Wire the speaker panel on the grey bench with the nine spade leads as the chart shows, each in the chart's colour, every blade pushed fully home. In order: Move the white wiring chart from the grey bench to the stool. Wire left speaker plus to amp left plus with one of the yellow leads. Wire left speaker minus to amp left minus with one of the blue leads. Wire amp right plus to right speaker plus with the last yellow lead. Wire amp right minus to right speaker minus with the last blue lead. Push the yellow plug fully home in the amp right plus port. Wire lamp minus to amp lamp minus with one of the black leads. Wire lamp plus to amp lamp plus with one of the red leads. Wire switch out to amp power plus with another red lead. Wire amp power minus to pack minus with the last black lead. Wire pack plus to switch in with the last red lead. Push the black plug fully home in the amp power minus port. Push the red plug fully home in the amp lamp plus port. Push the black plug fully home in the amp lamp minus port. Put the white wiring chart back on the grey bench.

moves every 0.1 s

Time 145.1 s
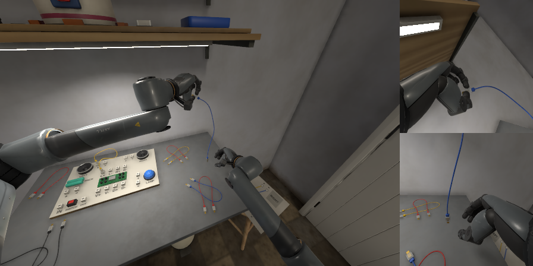C535 R522629370454585526521483596029t517524623i526569625m506570625r487540566e575623256 L495547378529575560468567433001t517467608i525445609m506455565r487458558e395553293 E500536

R489494512482511491500
R486496508486508493500
R482497503491506495500 L500500499
R481499499495503497500
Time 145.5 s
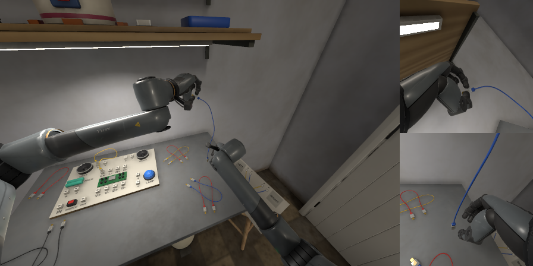C535 R517628373465593512533501594029t517524623i526569625m506570625r487540566e566619271 L495548378529575560468567433001t517467608i525445609m506455565r487458558e395553293 E500536

R483500498
R487500498
R491500498e499500503
hold
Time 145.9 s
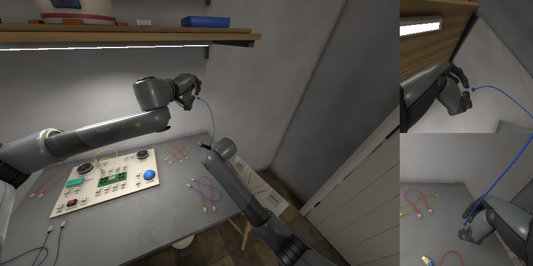C535 R511628372466593511534502594029t517524623i526569625m506570625r487540566e563618273 L495547378529575560468567433001t517467608i525445609m506455565r487458558e395553293 E500536

hold
hold
hold
R502500497
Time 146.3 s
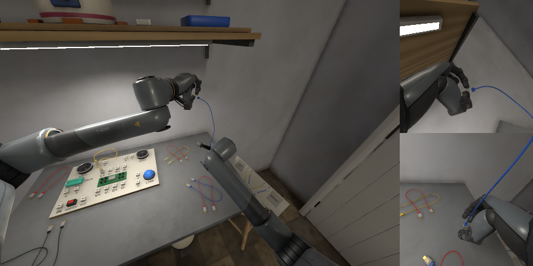C535 R511628372466593511534502594029t517524623i526569625m506570625r487540566e563618273 L495547378529575560468567433001t517467608i525445609m506455565r487458558e395553293 E500536

R505501495
R504501496
hold
hold
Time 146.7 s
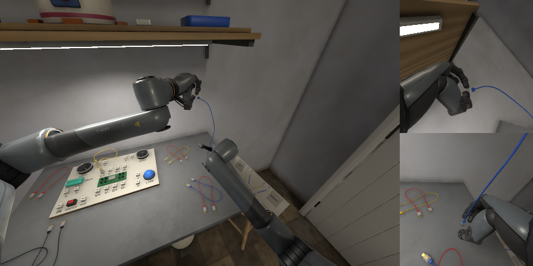C535 R512628371466593511534502594029t517524623i526569625m506570625r487540566e564619272 L495547378529575560468567433001t517467608i525445609m506455565r487458558e395553293 E500536

hold
Rt500505500i500495500m500495500
hold
Rt500505500i500495500m500494500
Rt500504500i500495500m500494500
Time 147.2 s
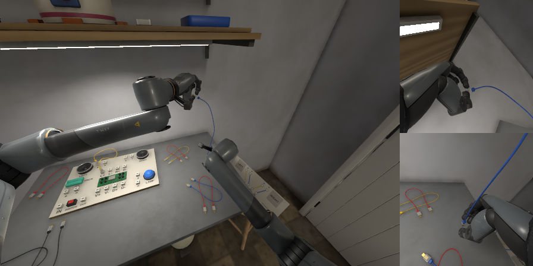C535 R512628371466593511534502594020t517528623i525565625m506565625r487540566e564619272 L495547378529575560468567433001t517467608i525445609m506455565r487458558e395553293 E500536

Rt500503500i500495500m500494500
Rt500503500i499495500m500494500
Rt500503500i499495500m500494500
Rt500504500i499495500m500494500
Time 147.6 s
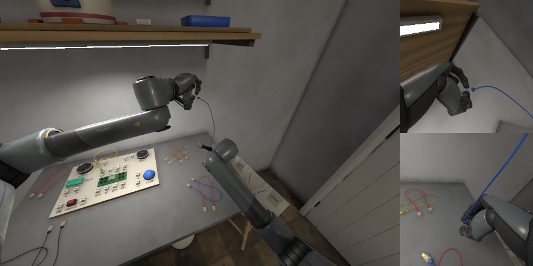C535 R512628371466593511534502594009t517532623i525559625m506557625r487540566e564619272 L495547378529575560468567433001t517467608i525445609m506455565r487458558e395553293 E500536

Ri499494500m500494500
Rt500504500i499494499
Rt500501500i500498499m500499499 Lt502496499
Rt501510497i500495498m500496497r500500499
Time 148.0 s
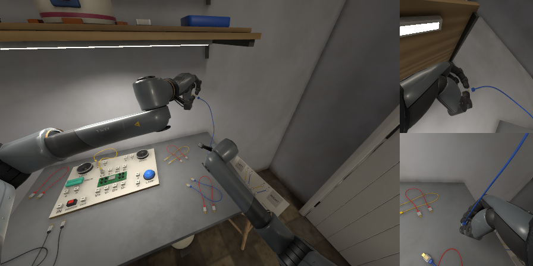C535 R512628371466593511534502594003t517534624i524554625m506552625r487540566e564619272 L495547378529575560468567433001t517467608i525445609m506455565r487458558e395553293 E500536

Rt502520492i499490496m500491495r500500497
Rt504527488i499486494m500488493
Ri499484493m500492495r500500497
Rt504523490i499483493m500493496r500500497
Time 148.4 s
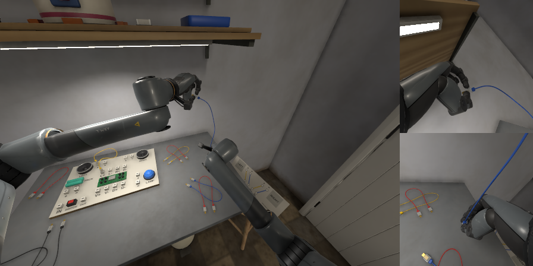C535 R512628371466593511534502594000t516539622i524555625m506545621r487540563e564619272 L495547378529575560468567433001t518467608i525445609m506455565r487458558e395553293 E500536

Rr500500497
Ri499482492m500493496r500500497
R501499500r500500497
R502496500500500499500 L499504499499500499500
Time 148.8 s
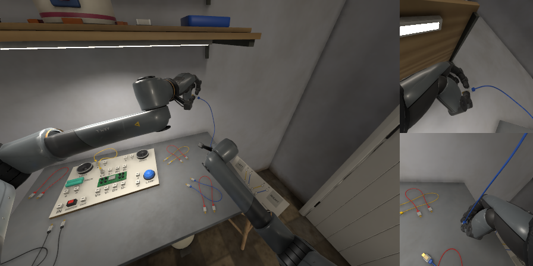C535 R512628371466593511534502594000t516539622i524555625m506545621r487540559e564618272 L495547378529575560468567433001t518467608i525445609m506455565r487458558e395553293 E500536

R504492500501500498500 L497509499498500498500
R508484500502500496500i498481492m500493496r500501499 L494517499496501497500
R512478501502501495500 L492525498494501495500
R515472501502501494500 L491532497492501494500
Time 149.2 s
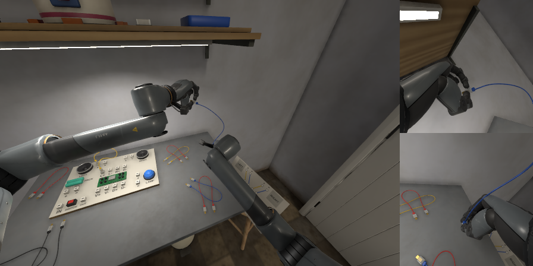C535 R516622371471595513534498594000t516539622i524555625m506545621r487541558e565617274 L493554378533576556470564429001t518467608i525445609m506455565r487458558e392557291 E500536

R517467501503500493500t504523490m500493496r500501499 L489537496491501494500e489512487
R518465501504500492500 L488539496490502493500e489511486
R519465500504500492500 L489540496490502493500e490514486
R518466500503500492500 L489540497490501493500e492513488
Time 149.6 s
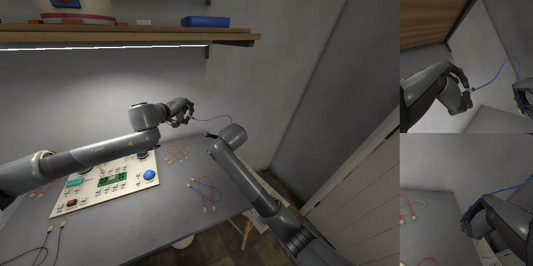C535 R524607372481597518534489594000t516539622i524555625m506545621r487542557e569613279 L488571376542580543475556421001t518467608i525445609m506455565r487458558e388563285 E500536

R517465501503501492500 L491540497490501493500
R512465502504501493500 L497540497490501493500
R506465501504500493500 L504539497490502493500
R500466501503500492500 L512540496490502493500
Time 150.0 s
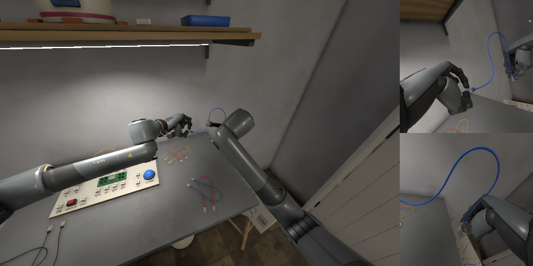C535 R529592372492597523532480593000t516539622i524555625m506545621r487542557e571607285 L488588374551581530479546414001t518467608i525445609m506455565r487458558e387569282 E500536

R495466501503500492500e498479521 L517540497490501493500t501496497
R492466501504500492500 L522540497490501493500
R491465501504501492500 L524540497490501493500
R491465501504501492500 L524540496490501493500
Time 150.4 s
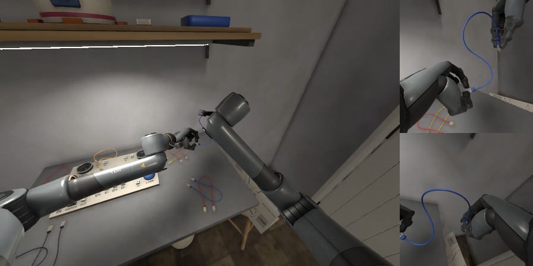C535 R527579373503596528530473591000t516539622i524555625m506545621r487542557e569598294 L495603372559579519481536409001t518467607i525445609m506455565r487458558e393581284 E500536

R490466501504500493500 L523539496491501493500
R491469501503500494500 L521536497492501494500e517519504
R493474500502500494500 L519530497493501495500
R495481500502500496500 L514521498494501496500
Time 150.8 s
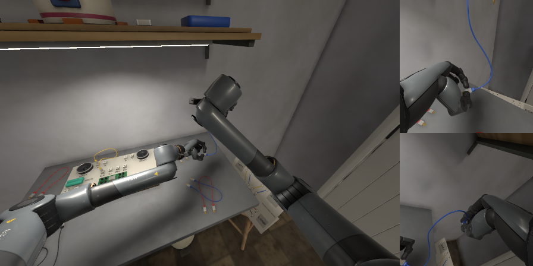C535 R523564374514593533527465589000t516539622i524555625m506545621r487542557e565589301 L506621370567574506482524405001t518467607i525445609m506455565r487458558e400589286 E500536

R497488500502500497500 L509515498496500497500
R498493500t505523490i498480491m500493496r500501499 L504507499
hold
hold
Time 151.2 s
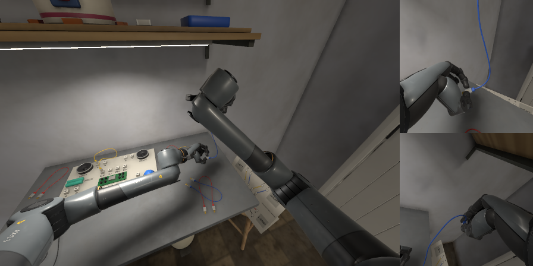C535 R523560374516593534526462589000t516539622i524555625m506544621r486543556e564587302 L509625369569572504483521404001t518467607i525445609m506455565r487458558e402592286 E500536

hold
Lt500496499i500503500
Lt499503507i500493509m500501502r500500501
Lt499515515i502473517m500501505r500501503
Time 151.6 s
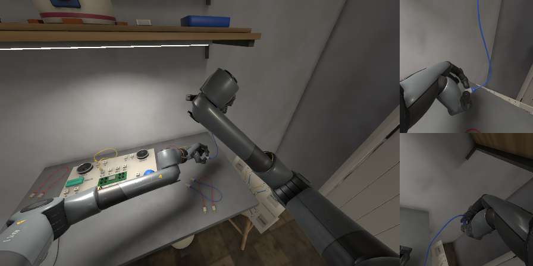C535 R522560374516593534526462589000t516539622i524554625m506544621r486543556e564587302 L509625369569572504483521404000t518467608i525445610m506455565r487458558e402592286 E500536

Lt499536516i504459514m500500506r500501505
Lt500540507i503463504m500500506r500501505
Lt501526500i502480498m500500506r500501506
Lt501514497i501490498
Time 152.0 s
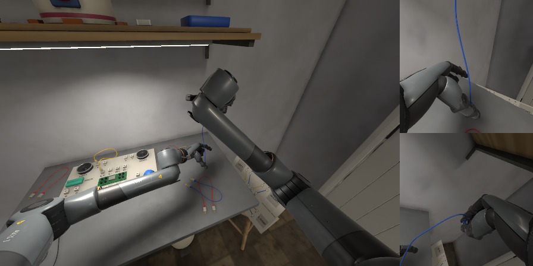C535 R522560374516593534526462589000t516539622i524554625m506544621r486543556e564587302 L509625369569572504483521404062t517507623i528401625m506456573r487459564e402592286 E500536

hold
Lt500503499i501497499
hold
hold
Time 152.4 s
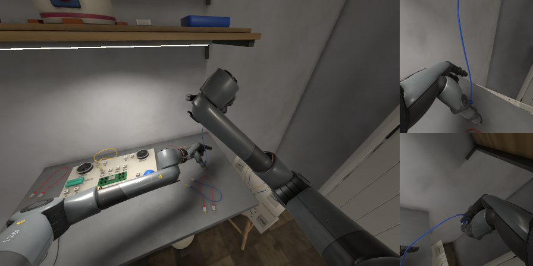C535 R522560374516593534526462589000t516539622i524554625m506544621r486543556e564587302 L509625369569572504483521404069t517512622i529397624m506456575r487460566e402592286 E500536

hold
hold
hold
hold
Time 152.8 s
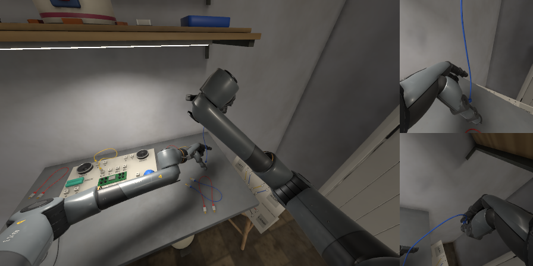C535 R522560374516593534526462589000t516539622i524554625m506544621r486543556e564587302 L509625369569572504483521404069t517513622i529399625m506456575r487460566e402592286 E500536

Rt506523491i498479491m500493496 L497501498501498500500
L493503496503496500500
L488505492505492501500
Rt506525490m500493496 L483507489507488501500
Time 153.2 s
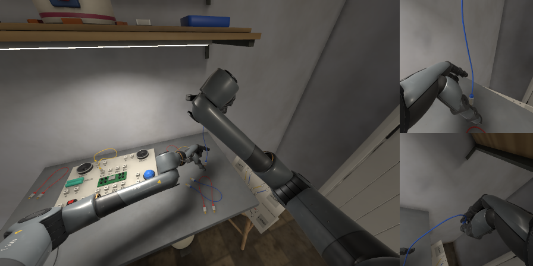C535 R522560374516593534526463589000t517538623i524554626m506544621r486543556e564587302 L506626368568573511489525404069t517513622i529399625m506456575r487460566e402598280 E500536

L478509487509485501500
L476510486511483502500e513541449
Ri498478490m500492495 L477510487511484502500
L480509489509486501500
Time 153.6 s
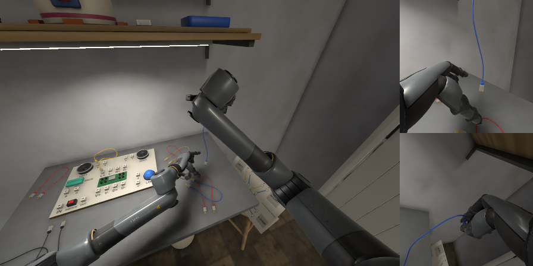C535 R522560374516593534526463589000t517538623i524554626m506543621r486543556e564587302 L496629364561570536510539408069t517513622i529399625m506456575r487460566e406614260 E500536

L486508492506489501500
L491505495504493501500
L496503497
L499501499501499500500
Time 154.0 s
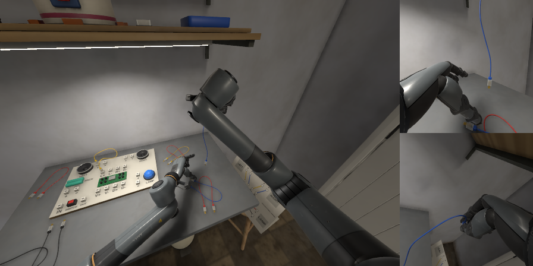C535 R522560374516593534526462589000t517538623i524554626m506543621r486543556e564587302 L491631362556568547519545413069t517513622i529399625m506456575r487460566e411621249 E500536

L500500500
hold
hold
hold
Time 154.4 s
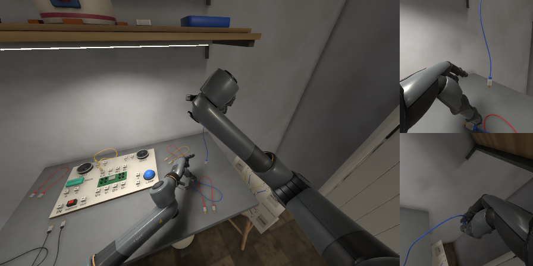C535 R522560374516593534526462589000t517538623i524554626m506543621r486543556e564587302 L491631362556568548520545413069t517513622i529399625m506456575r487460566e412621249 E500536

hold
hold
hold
hold
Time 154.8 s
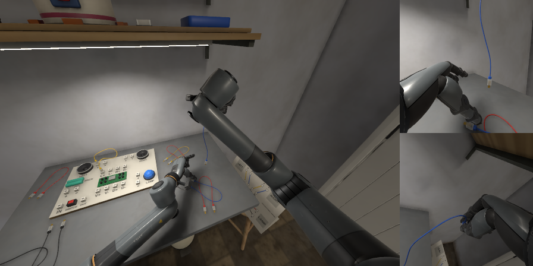C535 R522560374516593534526462589000t517538623i524554626m506543621r486543556e564587302 L491631362556568548520545413069t517513622i529399625m506456575r487460566e412621249 E500536

hold
hold
hold
hold
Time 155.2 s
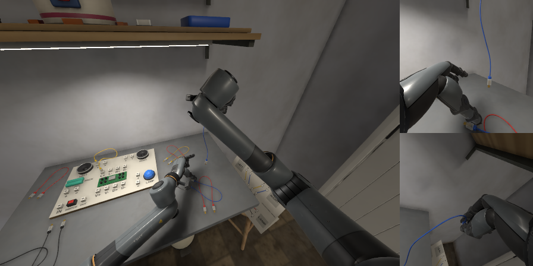C535 R522560374516593534526462589000t517538623i524554626m506543621r486543556e564587302 L491631362556568548520545413069t517513622i529399625m506456575r487460566e412621249 E500536

hold
hold
hold
hold
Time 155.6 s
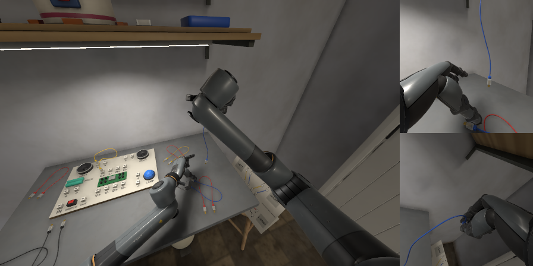C535 R522560374516593534526462589000t517538623i524554626m506543621r486543556e564587302 L491631362556568548520545413069t517513622i529399625m506456575r487460566e412621249 E500536

hold
hold
hold
hold
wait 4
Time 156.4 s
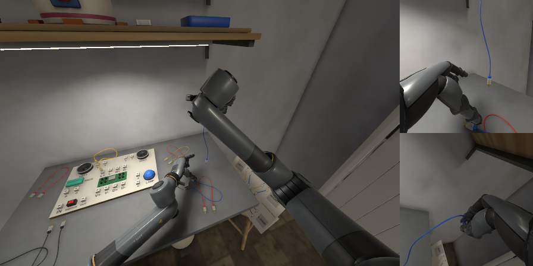C535 R522560374516593534526462589000t517538623i524554626m506543621r486543556e564587302 L491631362556568548520545413069t517513622i529398625m506456575r487460566e412621249 E500536

hold
hold
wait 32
Ri498477490
hold
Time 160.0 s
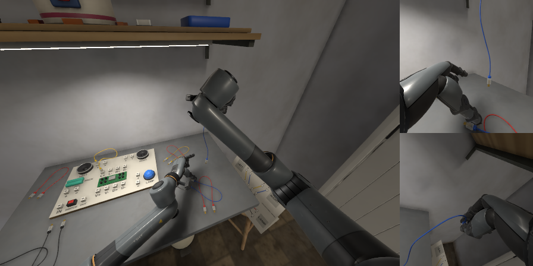C535 R522560374516593534526462589000t517538623i524554626m506543621r486543556e564587302 L491631362556568548520545413069t517513622i529397625m506456575r487460566e412621249 E500536

L501499501498499501500t500488502i500505501
L502498503496498502500t500483502i499510501
L504495505492496503500t499484501i499510500
L505493508487493506500t499489500i499507499
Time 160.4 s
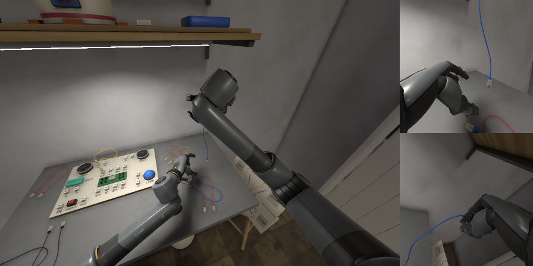C535 R522560374516593534526462589000t517537623i524553626m506543621r486543556e564587302 L492630363552572545521540411049t517497624i528408626m506456575r487460566e412620254 E500536

L508491510483491508500t500489500i500506499
L510490512480489510500t500487500i499509500e520489548
L512490512478489510500t500488500i499510500
L513491511479490510500t500491500i499510500
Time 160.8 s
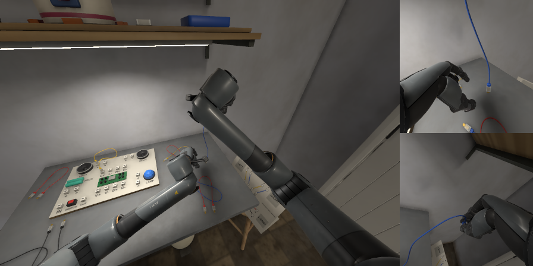C535 R522560374516593534526462589000t517537623i524553626m506543621r486543556e564587302 L495627367536589529531518407030t517483624i527418625m506456575r487460566e419615272 E500536

L516493508483492508500t500493500i499511500
L518496505489494506500t500503500i499505500
L519499502493496504500t500498499i499506499m500500499r500500499
L518501500t500499500m500500499r500500501
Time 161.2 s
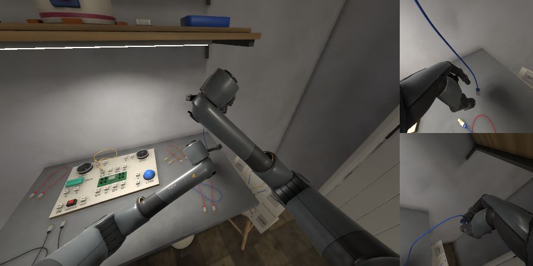C535 R522560374516593534526462589000t517537623i524553626m506543621r486543556e564587302 L502626369525596514538504408022t517480624i526427625m506456575r487460566e433611284 E500536

L515501499t500499500m500500499r500500501
L511501499t500496499i499506499m500500499r500500499
L507501499t500498500i500501501m500500501r500500499
Lt500497500i500501500m500500501
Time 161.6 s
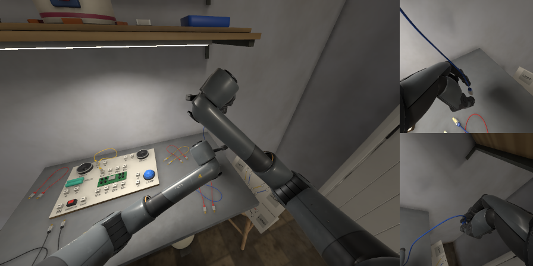C535 R522560374516593534526462589000t517537623i524553626m506543621r486543556e564587302 L507626368524596514539504408015t517476623i525432625m506456574r487460566e437610285 E500536

Lt501494499i500504499m500500498r500500498
Lt500500501i500499500m500500501r500500501
Lt500502500i500498500m500500501
Li500497501
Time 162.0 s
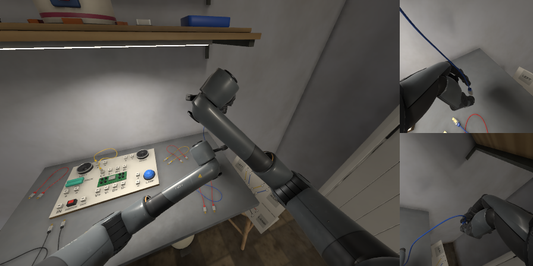C535 R522560374516593534526462589000t517537623i524553626m506543621r486543556e564587302 L507626368525596514539504408015t517475624i525432624m506456575r487460567e437610285 E500536

hold
Lt500495500i500504500
Lt500495500i500505500
Li500505500
Lt500496500i500505500
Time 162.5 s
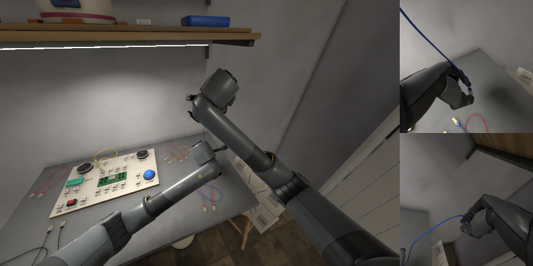C535 R522560374516593534526462589000t517537623i524553626m506543621r486543556e564587302 L507626368525596514539504408010t517472623i525435625m506456575r487460567e437610285 E500536

Li500505500
Lt500497500i500505500
Lt500496500i500505500
Lt500496500i500505500
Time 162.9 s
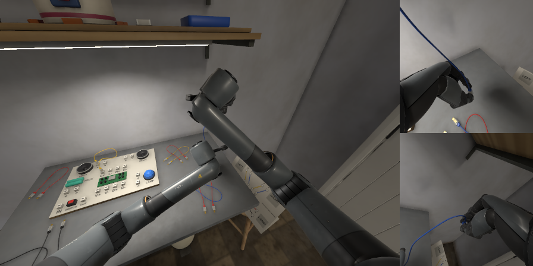C535 R522560374516593534526462589000t517537623i524553626m506543621r486543556e564587302 L507626368525596514539504408002t517468623i525442625m506456575r487460567e437610285 E500536

Lt500496500i500506500
Lt500496500i500506500
Lt500499500i500503499
Lt501493497i500508496m500500499r500500499
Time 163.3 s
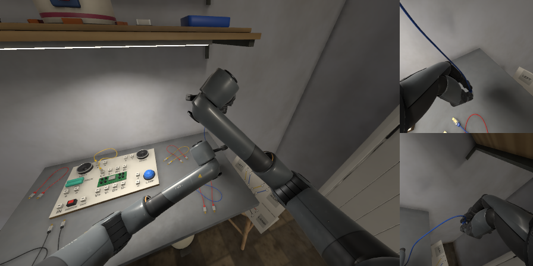C535 R522560374516593534526462589000t517537623i524553626m506543621r486543556e564587302 L507626368525596514539504408000t517466624i524446626m506456575r487460567e437610285 E500536

Lt502485495i499514493m500500497r500500497
Lt502481493i499516492
Lm500500497r500500497
Lt504483494i499516493m500500497r500500497
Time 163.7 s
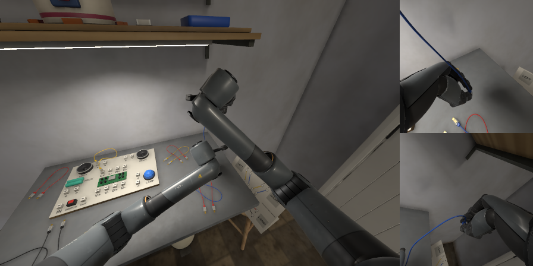C535 R522560374516593534526462589000t517537623i524553626m506543621r486543556e564587302 L507626368525596514539504408000t515463623i524448624m506456572r487460564e437610285 E500536

Lm500500497r500500497
Lm500500497r500500497
hold
R500501501500499500500 L498499503t506483494m500500497r500499497
